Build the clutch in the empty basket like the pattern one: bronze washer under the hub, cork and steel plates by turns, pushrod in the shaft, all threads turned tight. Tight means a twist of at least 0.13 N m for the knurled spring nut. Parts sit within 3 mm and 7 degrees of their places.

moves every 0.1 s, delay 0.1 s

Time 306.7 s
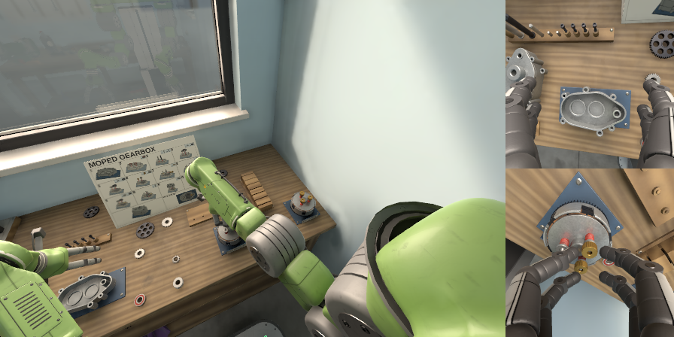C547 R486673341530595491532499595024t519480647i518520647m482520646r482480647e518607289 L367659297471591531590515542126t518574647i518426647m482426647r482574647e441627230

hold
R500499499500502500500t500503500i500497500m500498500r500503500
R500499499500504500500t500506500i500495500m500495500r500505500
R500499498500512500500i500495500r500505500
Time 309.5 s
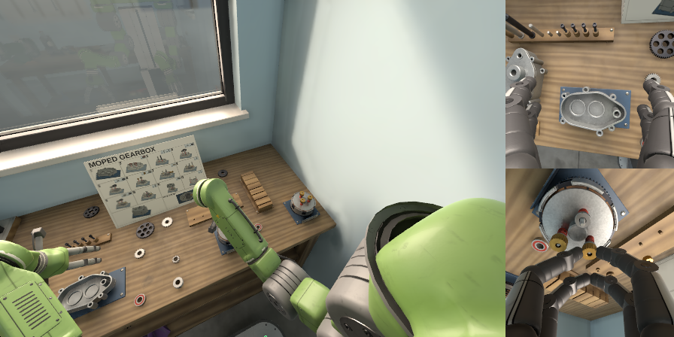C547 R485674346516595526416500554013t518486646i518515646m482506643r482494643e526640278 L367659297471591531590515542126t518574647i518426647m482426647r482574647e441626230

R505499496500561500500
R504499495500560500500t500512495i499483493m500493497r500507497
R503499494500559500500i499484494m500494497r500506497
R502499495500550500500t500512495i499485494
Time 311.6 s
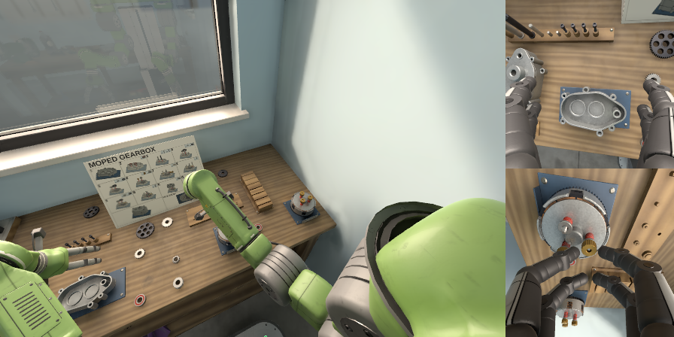C547 R485672345524595519438500579023t519480647i518519647m482511644r482489644e524630279 L368659297471591531590515542126t518574647i518426647m482426647r482574647e441626230

R496499502500441500500i500501500m500506502r500494502
R495500501501441500500
R495500500500441500500
R496500498500441500500r500499500
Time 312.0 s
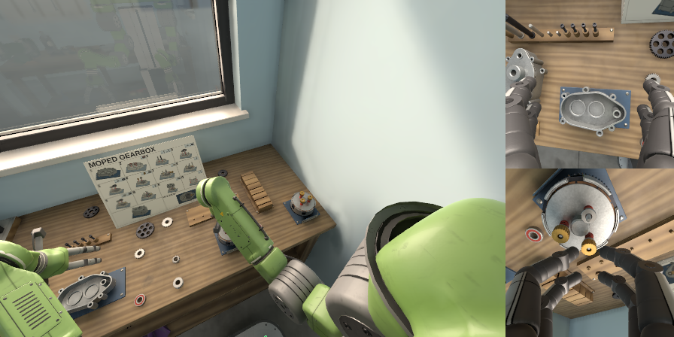C547 R482672346501595531400500505024t519480647i518520647m482519646r482481646e532634272 L367659297471591531590515542126t518574647i518426647m482426647r482574647e441626230

R496499497500441501500m500501500r500499500
R496499496500441501500
R497500495500441500500
R498500494500441500500
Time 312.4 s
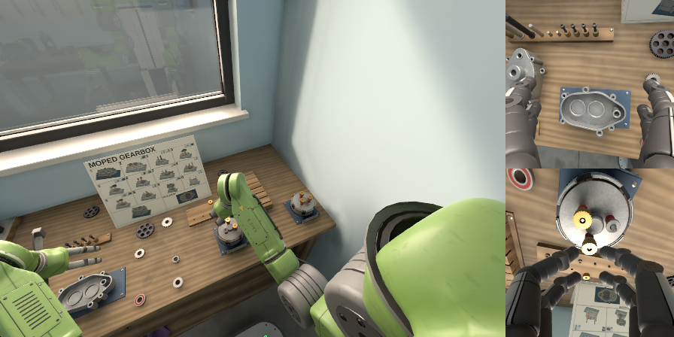C547 R479672345477595521431499427024t519480647i518520647m482520646r482480646e536634271 L367659297471591531590515542126t518574647i518426647m482426647r482574647e441626230

R499499494500441500500
R500499494500441500500
R501500493500441500500
R503499493500440501500
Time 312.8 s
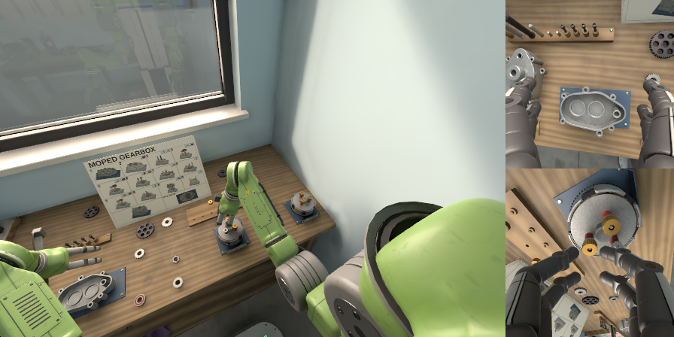C547 R478672342470595496510499401024t519480647i518520647m482520646r482480646e534628279 L367659297471591531590515542126t518574647i518426647m482426647r482574647e441626230

R504498494500440501500
R505499495501441500500
R506499496501440500500
R507499497500440500500
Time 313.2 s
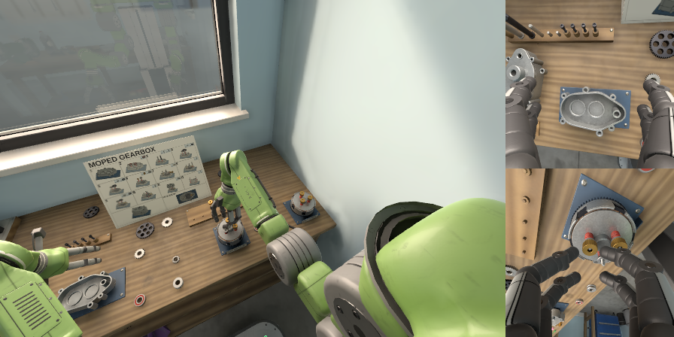C547 R480672339483595474582499443024t519480647i518520647m482520646r482480646e528618288 L367659297471591531590515542126t518574647i518426647m482426647r482574647e441626230

R507499498500440500500e482484512
R507500499500441500500e483494507
R506501500500441500500e485497501
R506501502500441500500e488497496
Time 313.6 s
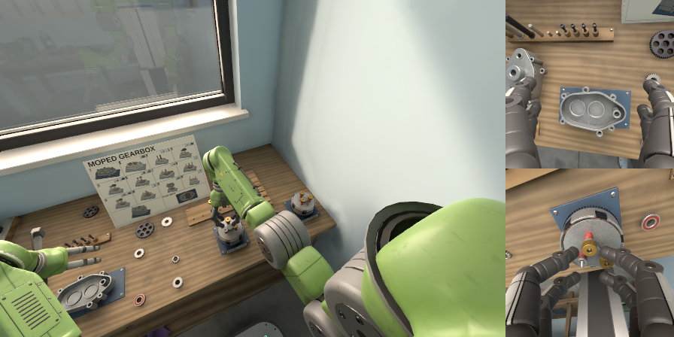C547 R484671339512595471593499536024t519480647i518520647m482520646r482480646e520609293 L368658297471591531590515542126t518574647i518426647m482426647r482574647e441625230

R506504502500442500500
R504504503500451500500
R503503502500464500500
R502502501500480500500
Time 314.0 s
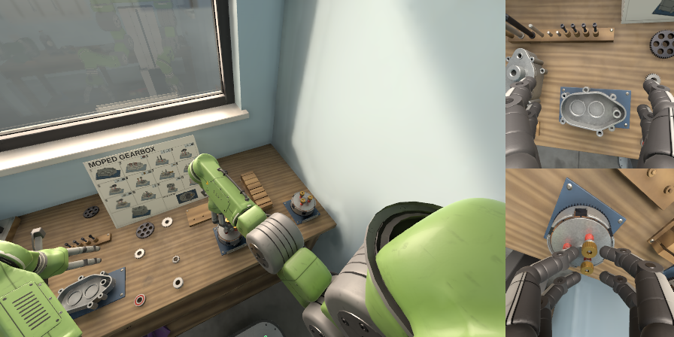C547 R486673341529595487543499590024t519480647i518520647m482520646r482480646e518609289 L368659297471591531590515542126t518574647i518426647m482426647r482574647e441626230

hold
hold
hold
Rt500504500i500497500m500498500r500502500
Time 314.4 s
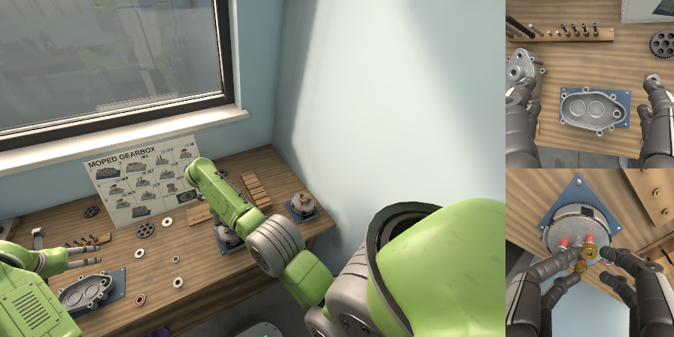C547 R486674341530595491532499595024t519480647i518520647m482520646r482480646e518608289 L367659297471591531590515542126t518574647i518426647m482426647r482574647e441626230

R502499499500503500500t500506500i500495500m500496500r500504500
R501499499500512500500t500506500i500495500r500504500
R500499498500524500500t500502500i500495500m500496500r500504500e500508508 Le499499501
R499499497500540501500t500500499i500499500m500496500r500504500
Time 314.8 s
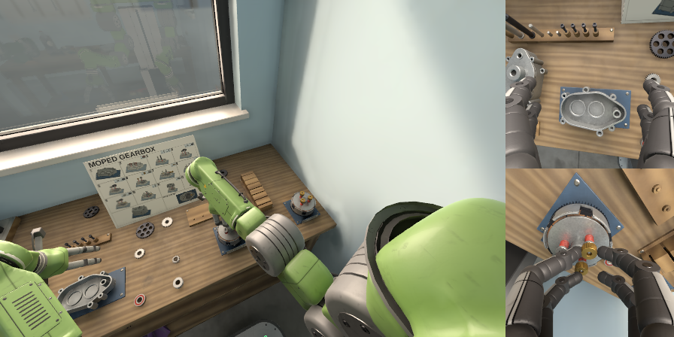C547 R486673341529595487543499590017t519484647i518517647m482517646r482483646e518609291 L367659297471591531590515542126t518574647i518426647m482426647r482574647e441626230

R498500496500553501500t500506497i500493497m500495498r500505498
R497499496500559500500t500514494i500483493m500486494r500514494
R496499497500560500500t500520492i500475488m500479490r500521490e512511504
R495499498500560500500
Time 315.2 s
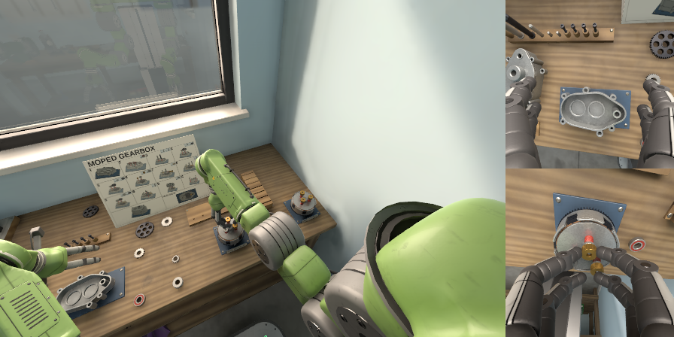C547 R484673339515595473589499545014t518485646i518515646m482510644r482490644e520612293 L368658297471591531590515542126t518574647i518426647m482426647r482574647e441625229

R496499499500560500500i500477489m500488494r500512494
R496499500500560500500t500515494i500479491m500491496r500509496
R496499501500560500500t500513495i500481492m500493497r500507497
R496499502500561500500t500512495i500483493m500495498r500505498
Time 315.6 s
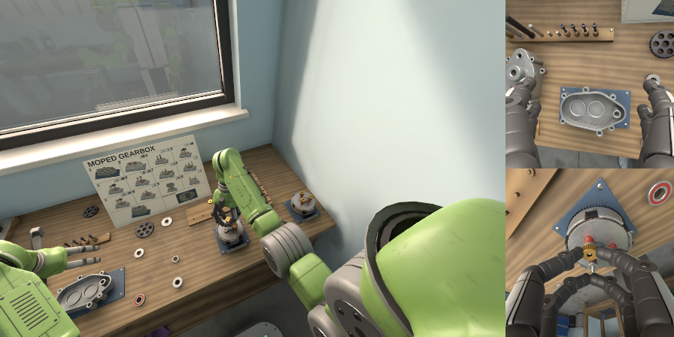C547 R481673339488595471592499461012t518486647i518515646m482506642r482495642e527622290 L367658297471591531590515542126t518574647i518426647m482426647r482574647e441625229

R497500504500561500500t500511496i500485494m500497499r500504499
R497499504500560500500t500510496i500486494m500498499r500502499e511525478
R498499505500560500500t500509496i500487495m500499499r500501499
R500499506500561500500t500508497i500488496m500499500
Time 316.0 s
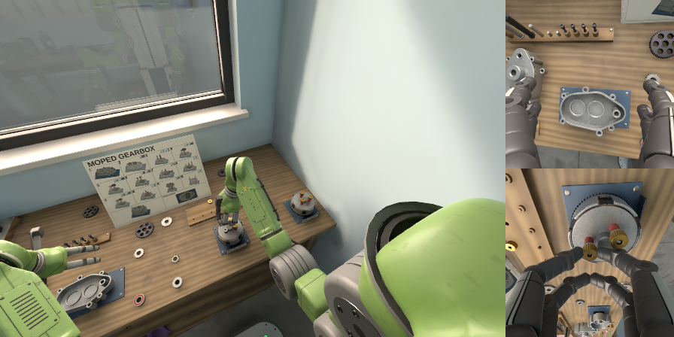C547 R479673341471595491528499404013t518486647i518515646m482507643r482494643e532636282 L367658297471591531590515542126t518574647i518426647m482426647r482574647e441625230

R501499506500561500500i500488496m500499500r500501500
R502500506500561500500i500487495
R503500505500561500500i500487495
R505500504500561500500
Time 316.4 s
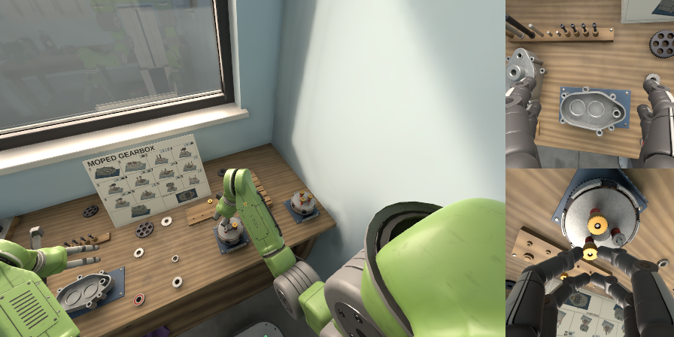C547 R479672345474595516444499417014t518486647i518516647m482507643r482493643e534642275 L367657297471591531590515542126t518574647i518426647m482426647r482574647e441624230

R506499503501561500500i500488495m500499499r500501499
R506499502501561500500i500489496
R506500502500561500500t500507497m500501500r500500499
R507500500500561500500m500499500
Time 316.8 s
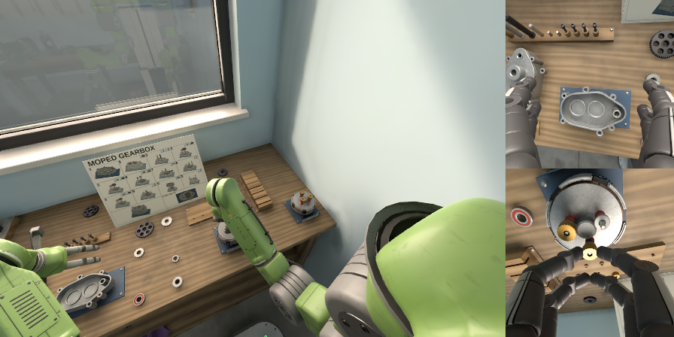C547 R482672346497595531400499491014t518486647i518516647m482507643r482493643e531644274 L367658297471591531590515542126t518574647i518426647m482426647r482574647e441624230

R507500498500561500500t500509497i500487495r500502500
R506499498500561500500t500510496i500485494m500496498r500504499e480480517 Le500501500
R505499497500561500500i500484493m500495498r500505498
R504499496500561499500i500485494m500496498r500504498
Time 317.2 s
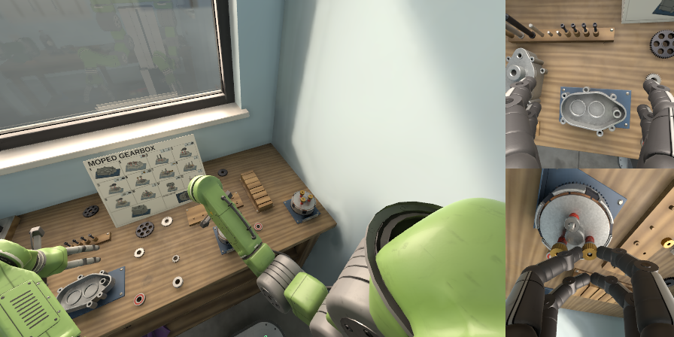C547 R485673345521595522429499571014t518485647i518515646m482507643r482493643e523640280 L368658297471591531590515542126t518574647i518426647m482426647r482574647e441625230

R503500495500559500500i500486495m500497499r500503499
R503499495500550500500
R502499496500538500500
R502499497500522500500
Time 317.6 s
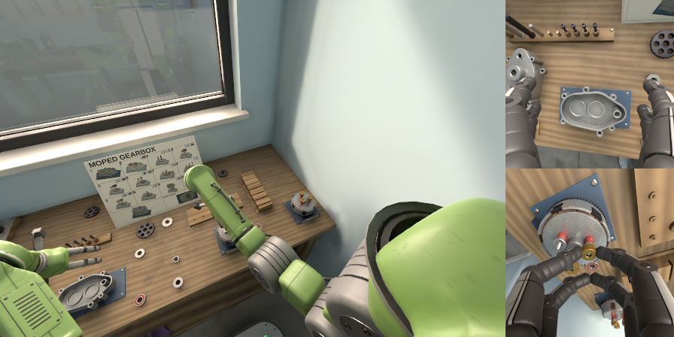C547 R486674342531595498510499600014t518485647i518514646m482507643r482494643e518625288 L367659297471591531590515542126t518574647i518426647m482426647r482574647e441626230

R502499499
hold
hold
R502499500500497500500t500506498i500493497m500498499r500501499
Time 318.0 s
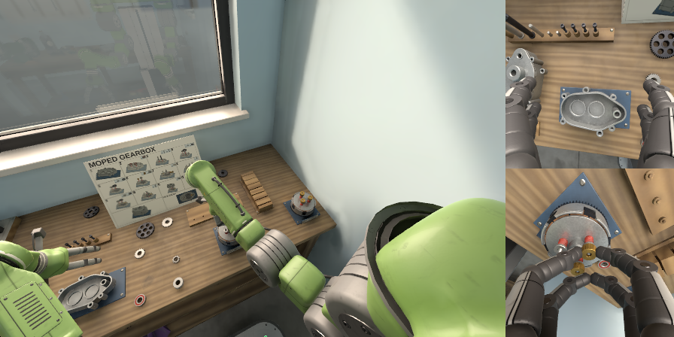C547 R486674342530595494522499598014t518485647i518514646m482507643r482494643e518624288 L368659297471591531590515542126t518574647i518426647m482426647r482574647e441626230

R502499501500492500500t500499500i500499500m500499500r500501500
R502497502500480500500i500501500m500501500r500499500
R502496503500467500500t500499500i500502500m500502500r500498500
R501496503500455500500t500499500i500502500m500503500r500497500
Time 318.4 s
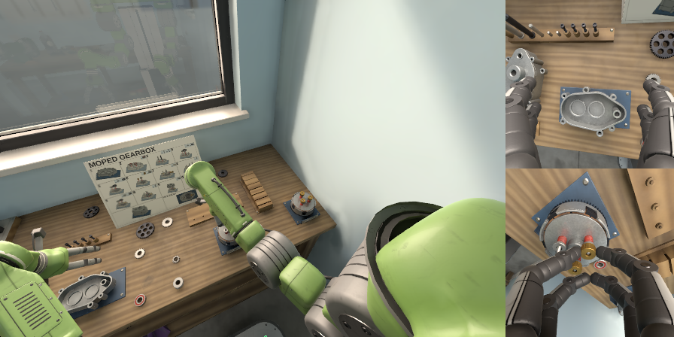C547 R486674342531595498508500600017t518483647i518515647m482507643r482493643e519625287 L368659297471591531590515542126t518574647i518426647m482426647r482574647e441626230

R500496504500447500500t500498499i500503500m500503500r500497500
R499497504500443500500t500497500i500504500m500507502r500492502
R498499504500443500500m500508502r500491502
R496500503500443500500t500499500m500508502r500492502
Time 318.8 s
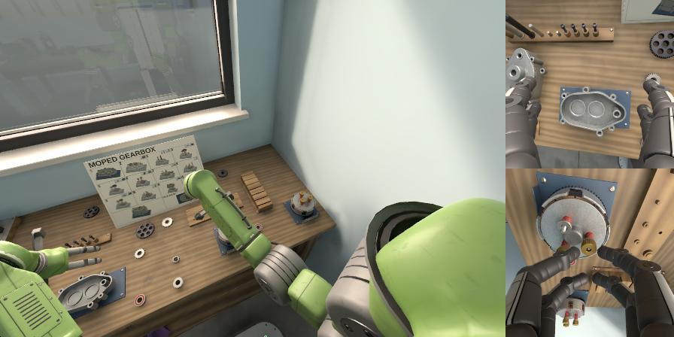C547 R486672345524595519439500579022t518480647i518518646m482511644r482489644e523630280 L367659297471591531590515542126t518574647i518426647m482426647r482574647e441626230

R495500502500443500500m500505502r500495502
R495499501500442500500m500503501r500497501
R496499500500442501500m500502501r500498501
R496499498500442501500
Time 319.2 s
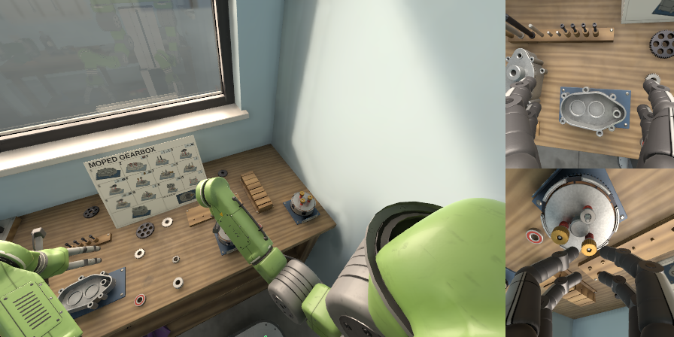C547 R483672347502595531400500508025t518479647i518520647m482519646r482481646e531634273 L367659297471591531590515542126t518574647i518426647m482426647r482574647e441626230

R496500497500442500500
R496500496500443500500
R496500495500442500500
R497499495500442500500
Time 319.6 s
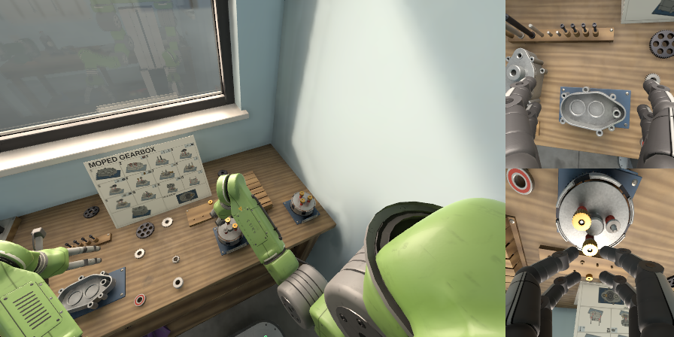C547 R480672346479595521428499431025t518479647i518520647m482520647r482480647e536634271 L367659297471591531590515542126t518574647i518426647m482426647r482574647e441626230

R499499494500442500500
R500501494500442501500
R501503494500443501500
R502503494500452500500
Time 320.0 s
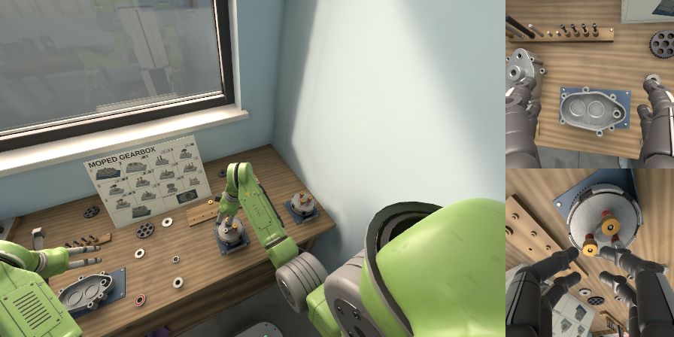C547 R478673343469595498504499400025t518479647i518520647m482520647r482480647e534629278 L367659297471591531590515542126t518574647i518426647m482426647r482574647e441626230

R503503495501464500500
R502501497501480500500
hold
R501500499500499500500
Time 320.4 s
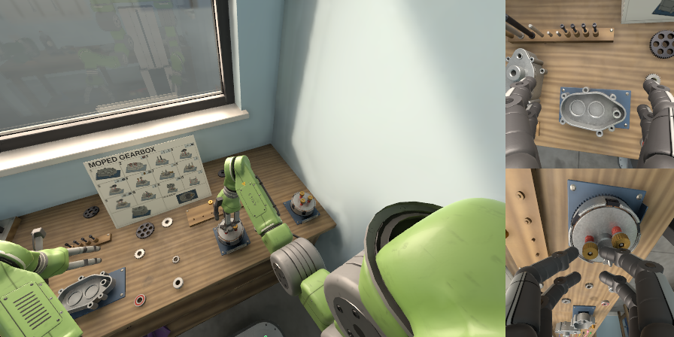C547 R479674340474595483554499416024t518479647i518520646m482520647r482480647e532624284 L368659297471591531590515542126t518574647i518426647m482426647r482574647e441626230

hold
Rt500503500i500498501m500497500r500503500
R502500499500501500500t500506500i500496501m500495500r500505500
R502500499500504500500i500496500m500495500r500505500
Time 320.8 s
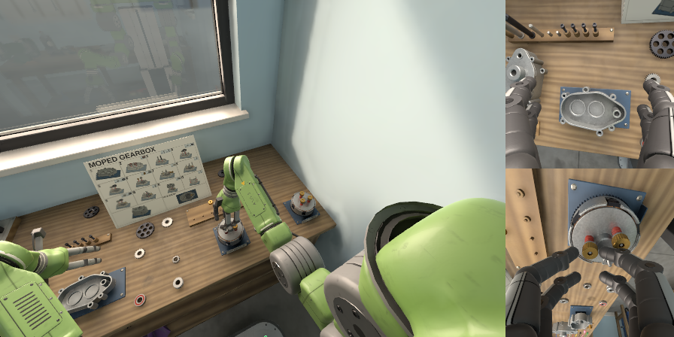C547 R479674341475595482555499417023t518480647i518519646m482520647r482480647e531624284 L367659297471591531590515542126t518574647i518426647m482426647r482574647e441626230

R501500500500512500500m500498500r500502500
R500500501500523500500t500506498i500491497m500493497r500507497
R499500503500539500500t500511495i500484493m500486494r500514494
R500500504501552500500t500514493i500480491m500482492r500518492
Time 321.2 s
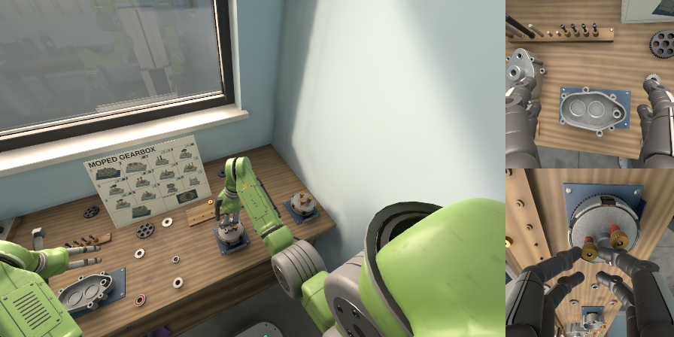C547 R479674341472595487540499408016t518484647i518516647m482514646r482486646e533627282 L367659297471591531590515542126t518574647i518426647m482426647r482574647e441626230

R501499504501558501500t500513494m500487494r500513494
R502499505500560501500t500514494i500479491m500489495r500511495
R503499505500560500500i500480492m500490496r500510496
R504499505500560500500
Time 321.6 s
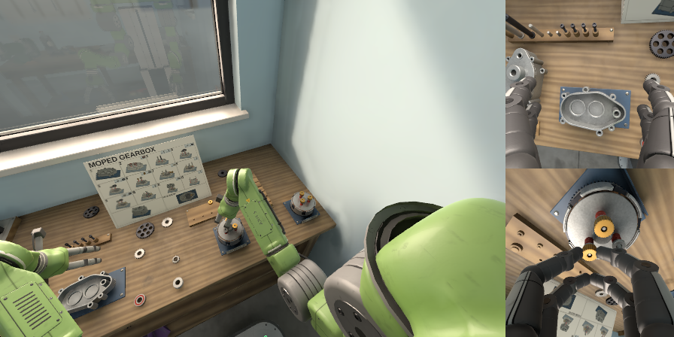C547 R479674344471595512461500408013t518486646i518515646m482506643r482494643e536634273 L367659297471591531590515542126t518574647i518426647m482426647r482574647e441626230

R505499504500560500500
R506499503500561500500t500512495i500481492m500491496r500509496e492500502
R506499501500561500500i500482493m500492497r500508497e487497507
R507499500500560500500t500511496i500483493m500493497r500507497e483496510
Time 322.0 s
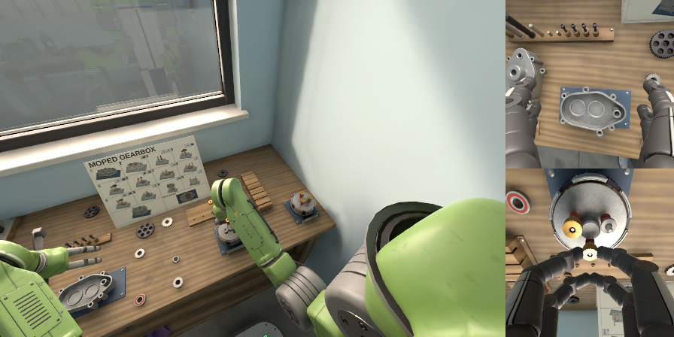C547 R481675346491595529404500471013t518486646i518515646m482506643r482494643e534637271 L367659297471591531590515542126t518574647i518426647m482426647r482574647e441626230

R507499499500560500500i500483494m500494497r500506497e480494515
R507500498500560500500t500510496i500484494m500495497r500505497e478491517
R506500497500560500500t500509496i500486495m500496498r500504498e478489520
R506500495500561500500m500497499r500503499e479486522 Le500501500
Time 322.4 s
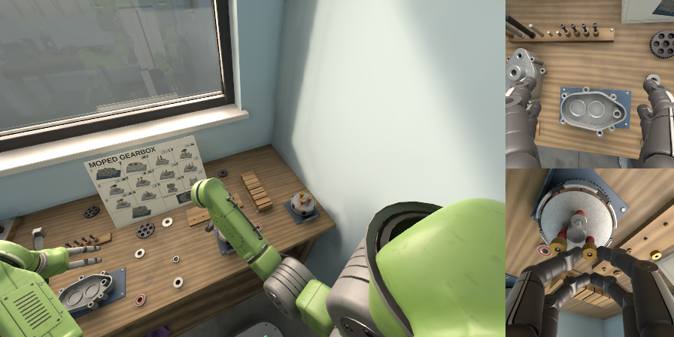C547 R485675346516595526416499554013t518486647i518515646m482506643r482494643e527635276 L367659297471591531590515542126t518574647i518426647m482426647r482574647e441626230

R505500495500561500500t500509497i500487496
R504499495500559500500i500487495
R503499495499550500500
R502500496499537501500
